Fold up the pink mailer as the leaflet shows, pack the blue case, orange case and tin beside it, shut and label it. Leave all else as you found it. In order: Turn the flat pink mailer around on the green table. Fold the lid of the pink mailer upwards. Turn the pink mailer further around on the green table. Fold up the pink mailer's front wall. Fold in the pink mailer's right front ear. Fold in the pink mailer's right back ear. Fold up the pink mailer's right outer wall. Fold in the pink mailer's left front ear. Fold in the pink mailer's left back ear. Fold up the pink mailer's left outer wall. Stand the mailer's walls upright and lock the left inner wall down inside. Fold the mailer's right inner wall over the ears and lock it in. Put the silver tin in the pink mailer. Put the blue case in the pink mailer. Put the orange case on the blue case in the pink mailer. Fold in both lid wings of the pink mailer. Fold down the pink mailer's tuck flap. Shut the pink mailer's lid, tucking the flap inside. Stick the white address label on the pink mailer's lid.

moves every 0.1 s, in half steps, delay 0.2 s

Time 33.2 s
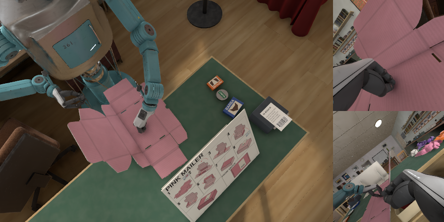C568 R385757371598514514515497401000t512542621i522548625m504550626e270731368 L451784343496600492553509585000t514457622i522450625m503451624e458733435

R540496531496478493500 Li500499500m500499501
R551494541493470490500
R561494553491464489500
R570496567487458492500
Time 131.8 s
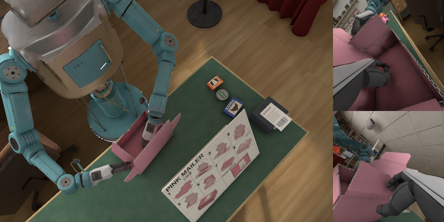C568 R435764293562571532575434502054t515512625i521580625m504581626e334745319 L463784332503600508541492591000t532422595i529390621m505459564e482734420

R521514515483476514500i501503500
R521514515491470520500i501504500 Li500506502
R519514514494470520500
R511510510495480515500
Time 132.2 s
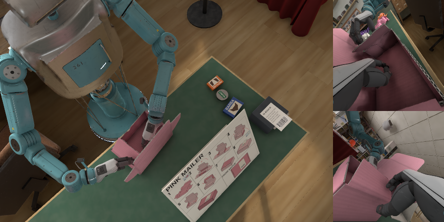C568 R439765295560578519574437525054t515512625i521580625m504581626e336743318 L463784332503600508541492591000t532422595i529390621m505459564e482734420

R504506502
hold
Ri500499501
hold
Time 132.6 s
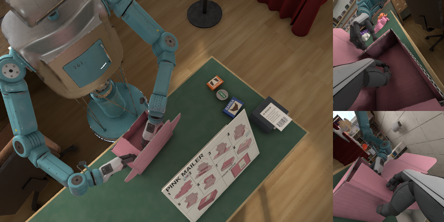C568 R441767298549584524575446538056t515512625i521584625m504582626e343740314 L463784332503600508541492591000t532422595i529390621m505459564e482734420

R504506499497494507500t500505500i500495500m500495500
R511514502490484521500i500496500m500495500
R515524505482478531500m500495500
R513532506479476533500t500504500i500495500m500495500
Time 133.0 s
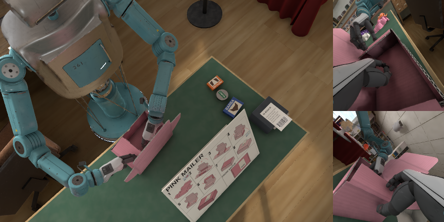C568 R441768298547585524575447539054t515513625i521583626m504581626e344739314 L463784332503600508541492591000t532422595i529390621m505459564e482734420

R509536503479476533500t500499500i500495500m500499500
R508536502479476530500i500494500
R506534501479478526500i500494500
R503530501481482522500t500501500i500498500
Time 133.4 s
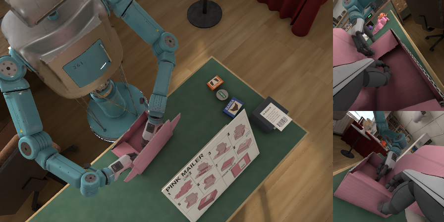C568 R443774299521596516576474560045t515516625i521575626m504577625e355733310 L463784332503600508541492591000t532422595i529390621m505459564e482734420

R502524499483484518500t500508499i500496499m500498499
R501516497487488513500
R501510497489490509500t500507499i500496499m500497500
R499510496491492508500i500496499m500497500
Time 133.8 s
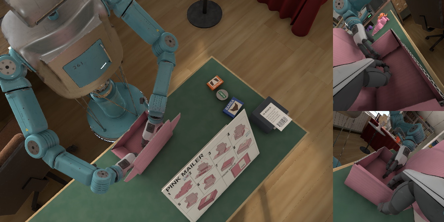C568 R443779299505600505570493571039t515520624i521571625m504576625e364728310 L463784332503600508541492591000t532422595i529390621m505459564e482734420

R499510496494496506500t500504500i500496500m500497500 Li499506502
R498510497498498504500t500505500i500496500m500497500
R497508495t500506499i500495500m500497500
R497508495t500507498i500494499m500496499
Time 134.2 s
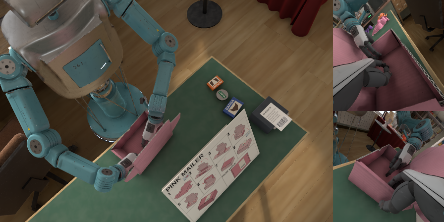C568 R442781298500600500567500575031t516524624i521567624m504573625e367727310 L463784332503600508541492591000t532422595i529390621m505459564e482734420

R497506495t500508498i500493499m500496499
R496508493i500492498
R496508493t501508499i500491498m500497500 Li499506503
R496508493t501509498i500489497
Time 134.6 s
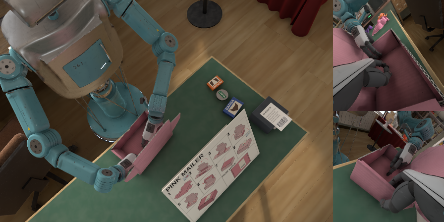C568 R442781297500600500566501575025t515528623i521566625m504569624e367727310 L463784332503600508541492591000t532422595i529390621m505459564e482734420

R495508492m500497499
Rt501510497i499488497m500496499
Rt501511497i499487497 Li499507502
Rt501512497i499486496
Rm500495499
Rt501513496i500485495m500495498 Li500505502
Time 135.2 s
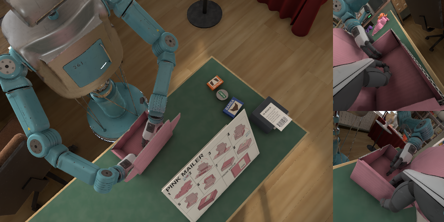C568 R442781297500600500566500575023t516529623i521566625m504568624e367727310 L463784332503600508541492591000t532422595i529390622m505459564e482734420

Rt501514496i500484495m500494498 Li500506502
Rt501515495
R496502493t501516495i499483495 Li499505501
R496496493 Li499506502
R496492493t501518494i499482494m501494498
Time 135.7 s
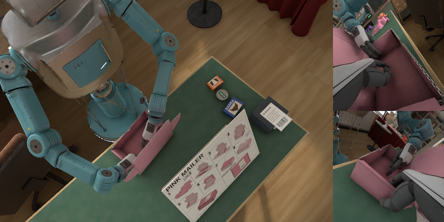C568 R442781297500600500566500575022t516530623i521566625m504568624e367727310 L463784332503600508541492591000t532422595i529390621m505459564e482734420

R497488492 Li499506502
R498488494t502519493i499481493m500493497
Rt502522492i499478492m500490497
Rt502523492i500477492m500489497 Li499507502
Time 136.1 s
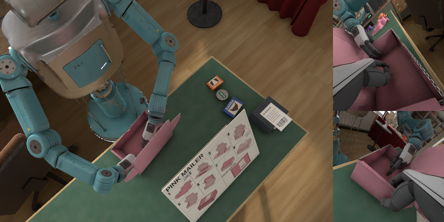C568 R441781297499600500566501575021t515531623i521566625m504567624e367727310 L463784332503600508541492591000t532422595i529389621m505459564e482734420

Rt502524491i500476492
Rt502525490 Li498508503
hold
hold
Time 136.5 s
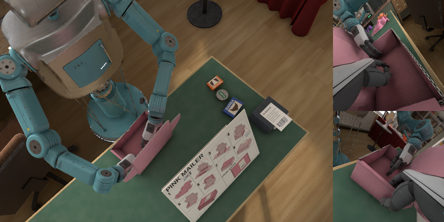C568 R441780297499600500566501575019t516531624i521564626m504566625e367726310 L463784332503600508541492591000t532422595i530389621m505459564e482734420

hold
R501488494 Li498509503
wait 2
Li497509503
hold
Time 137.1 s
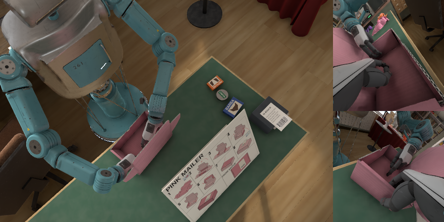C568 R441780297499600500566501575019t516531624i521564626m504565625e367726310 L463784332503600508541492591000t532422595i529389621m505459564e482734420

hold
R501488494
Li498509503
hold
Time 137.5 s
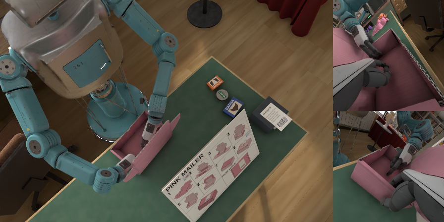C568 R441780297499600500566501575017t515531623i521563625m504564625e367726310 L462784332503600508541492591000t532422595i529390621m505459564e482734420

hold
Li497510503
hold
hold
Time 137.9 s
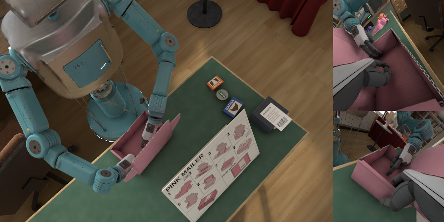C568 R441780297499600500566501575016t515532623i521562625m504563624e367726310 L462784332503600507541492591000t532422595i529390621m505459564e482734420

hold
hold
Rt502526491i499478491m500490496
hold
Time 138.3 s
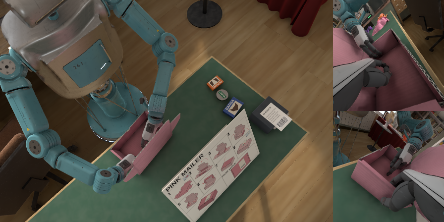C568 R441780297499600500566501575015t515532623i521561625m504563624e367726310 L462784331503600507541492591000t532422595i529390621m505459564e482734420

hold
Rt502526489i500478491m501490496
Rm501495499 Li498509503
Rt502524490
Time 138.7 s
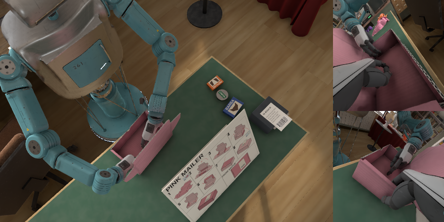C568 R440780296499600500566501575004t515536623i520555624m504557622e366726310 L462784331503600507541492591000t532422595i528391621m505459564e482734420

Rt501526489i496484493m500496499
Ri495485493 Li498508503
hold
hold
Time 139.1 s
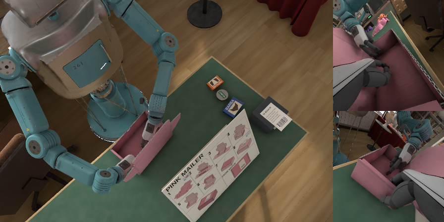C568 R441780296499600500567501575004t517535624i527552624m505555623e367726310 L462784331503600507541492591000t532422595i529391621m505459564e482734420

R501502502
R501512502 L504518509
R502510503 L503494508
L503468505
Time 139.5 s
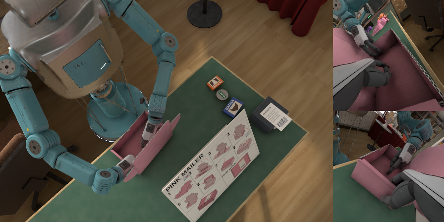C568 R441780296500600500567501575004t517535624i525553624m504555623e367726310 L462784332503600507541492591000t532422595i529390622m505459564e482734420

R501508502 L503444501i500507502
L499434498502500499500i501496499
L482438495496504505500i502493498
L464446488488510510500i502493497
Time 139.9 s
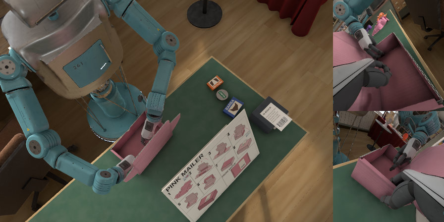C568 R441781296500600500567500575004t517535624i525553624m504555623e367726310 L463776332505599511540488591000t532422595i527398624m505459564e484731419

L453454483481512515500e501498502
L450460478475514516500
Rt501527488i495484492m500496498 L449466473473512517500i500499500
L445476467472510519500
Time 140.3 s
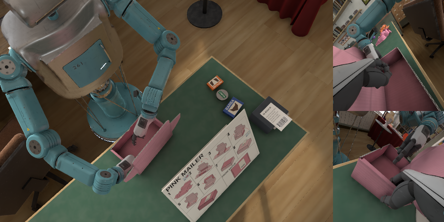C568 R441781296500600500567500575004t517535624i525553624m504555623e367726310 L455765330498600501547500588000t532422595i529391621m505459564e485729418

L442494462472508519500
L438512459472506516500
L436522453474502515500
L438526445474498515500
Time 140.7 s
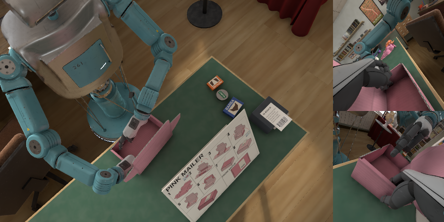C568 R441781296500600500567500575004t517535624i525553624m504555623e367726310 L442762322485597481551524582000t532422595i529390621m505459564e481733418

L437526441474494512500
L442526444475492509500
L463516465484494505500
L487506487494498502500
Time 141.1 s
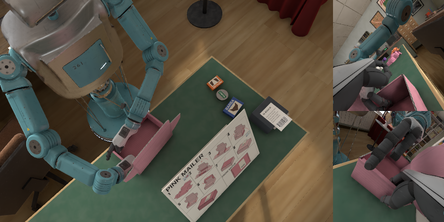C568 R441781296500600500566500575004t517535624i525553624m504555623e367726310 L429766310476590464547543577000t532422595i529390621m505459564e471741414

hold
L503502501
Ri495483491
hold
Ri497484492
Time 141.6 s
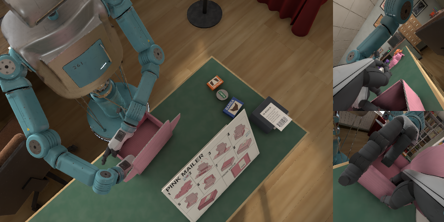C568 R441781296500600500566500575004t517535624i525553624m504555623e367726310 L425768307476588459545548576000t532422595i529390621m505459564e466743413

Ri502485494m501495498
L502500499
L503500498
Rt503526489i499483492
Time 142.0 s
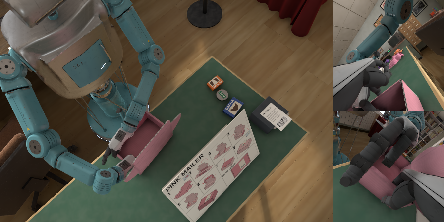C568 R441781296500600500566500575004t514536624i517554624m504555623e367726310 L426768307476588459545548576000t532422595i529390621m505459564e466743413

hold
hold
Ri492483491
L497504499498500501500
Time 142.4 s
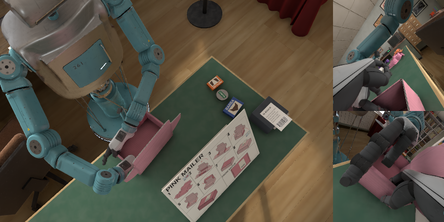C568 R442781296500600500567500575004t518535624i527552624m505555623e367726310 L426768306476588459545548576000t532422595i529390621m505459564e466743413

L497510499
Rt502527488i497483491 L499518498498502501500
Ri498484492 L500526500
L500530500
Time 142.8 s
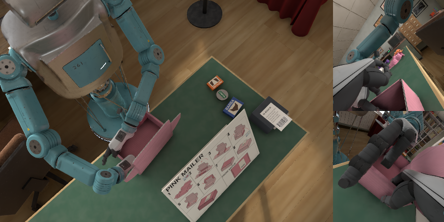C568 R441781296500600500566500575004t516536624i522553624m505555623e367726310 L426769306475588458545548575000t532422595i529390621m505459564e466744413

L500526500
L500520500
Ri494483491m499495497 L500520500
L500520500
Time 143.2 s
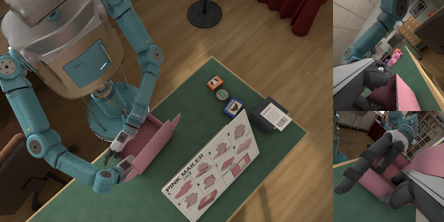C568 R441781296500600500566500575004t517535624i526553624m505555623e367726310 L426773306474587458545549575000t532421594i529390621m505459564e464745413

Lt501504504
Rt503526488i497484492
Lt501505506
Lt500506507
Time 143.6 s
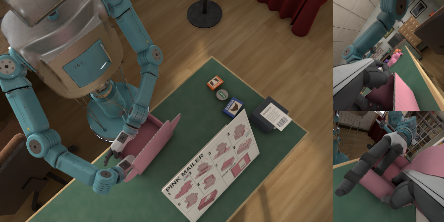C568 R441781296500600500566501575004t516536624i522554624m504555623e367726310 L426774306474587458545550574000t532418590i529390621m505459564e464745413

Rt503523491i497485493 Lt500507508
Rt502518493i497488494m501496498 L499522498
Rt501514495i497490496m501498499 L498528497t500508509
Rt501512496i498493497m500499499 L499534498t500509510
Rt502510497i499494498m500499500 L500540500
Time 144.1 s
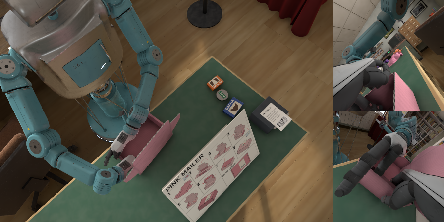C568 R441781296500600499566501575004t516535624i522554624m505555623e367726310 L425774306474587457545550574000t533418590i529390621m505459564e464745413

Rt502509497i499495498m500501500 L500542500
Rt502509498i499496498 L501544502
Rt502508498i499496499 L501544502t500514515
Rt503509498m500501502 L502546503t500516516
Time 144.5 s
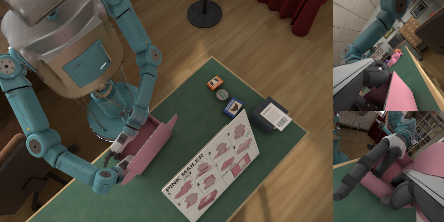C568 R441781296500600499566501575006t516534624i521554624m505556623e367726310 L425775305473586457544551574000t532416587i529390621m505459564e463745412

L502548503t500517517m500501500
Ri500497499m500501501 L503550505t500518518
Rt502509498 Lt500519519
Lt500521520
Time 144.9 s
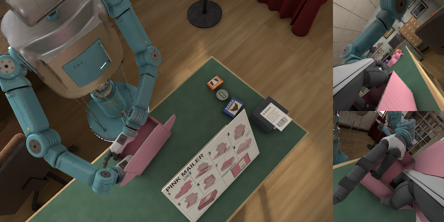C568 R441781296500600499566501575007t515533624i520554625m505557624e367726310 L424776305473586457544551574000t532415586i529390621m505459564e462745412

Lt500522520
Lt500523521
Lt500524522
Lt500523522
hold
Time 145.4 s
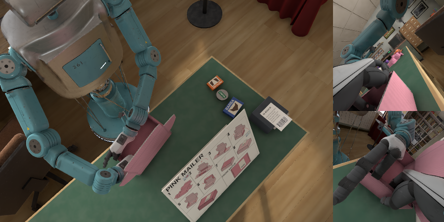C568 R441781296500600499566501575008t515533625i520554625m505558624e367726310 L424776305473586457544551574000t532416586i529390621m505460564e462745412

Rt502513496i500495498m500499500 L508540512t499525523
Rt502515495i500494497m500498499 L514518522504498495500m501500500
Rt502516495i500492497m500497499 L515502523t499525523
Rt502514496m500497499 L509498518t499524520m500499500
Rt502513496 L504490507t500521516m499500500
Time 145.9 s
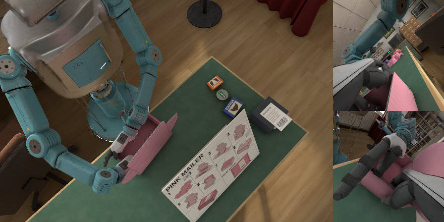C568 R441781296500600499566501575006t515534624i521554625m505557624e367726310 L425775305473586457544551574000t532418588i529390621m505460564e464745413

Ri499490496 L498476497
L493472490t501509506
L493480493t501495497
Lt501483488
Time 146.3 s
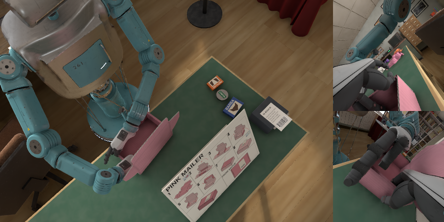C568 R441781296500600500566500575005t516536624i521555625m505557624e367726310 L426771308475587458544549576000t532440609i529390621m505460564e466745414

Lt500482486
Lt500487489
hold
Lt500497497
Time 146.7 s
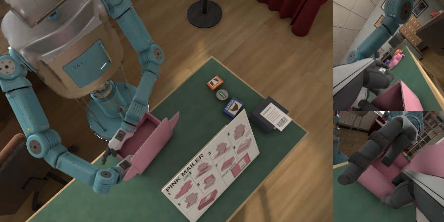C568 R441781296500600500566500575005t516536624i521555625m505557624e367726310 L425768307475587458544549575000t533429601i529390621m505460564e466744413

L502502499
hold
L514498507503496498500
L538494525509492499500
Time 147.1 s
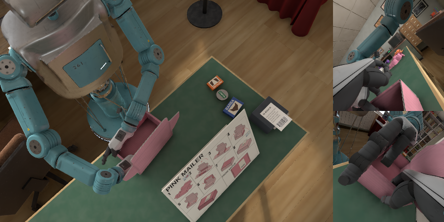C568 R441781296500600500566500575005t516536624i521555625m505557624e367726310 L425768307475587458544549575000t532422595i529390621m505460564e466744413

L558492546513488498500
L567488559517484496500
L566484564520478494500
L563484564521472496500
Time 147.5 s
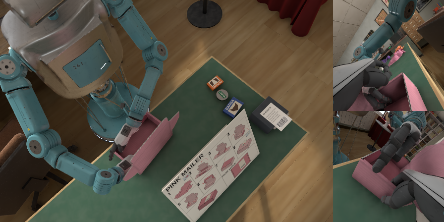C568 R441781296500600500566500575005t516536624i521555625m505557624e367726310 L434767313479590462540543581000t532422594i529390621m505460564e470744418

L560486559521466496500
Rt501512496 L555492552521460496500
L548508545522456497500
L545528540524450501500
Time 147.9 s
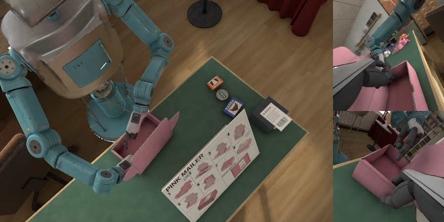C568 R441781296500600500566500575005t516536624i521555625m505557624e367726310 L446764325488595471525531592000t532422594i529390621m505460564e477745428

L542544532527444504500e487516506
L541552526525440505500
L540556522524442504500
L538558518520446501500
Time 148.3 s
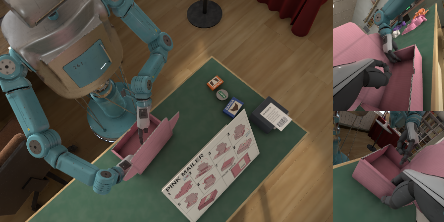C568 R441781296500600500566500575005t516536624i521555625m505557624e367726310 L457770335495599487485512598000t532422594i529390621m505460564e476747432

L534550509516454499500
L530536495509468496500
L520522487504482495500
L509510492501492497500
